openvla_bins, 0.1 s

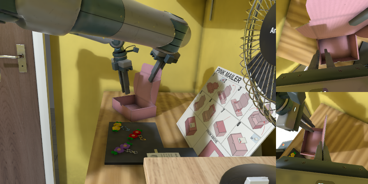R 67 -61 1064, -40 76 52, 83 5 56, 2. L -61 -6 1121, 13 91 39, 52 28 -81, 22. Base. Camera 416, 5 -95 -30

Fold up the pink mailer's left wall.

128 126 127 128 128 128 0 128 128 128 128 128 128 0 128 128 128
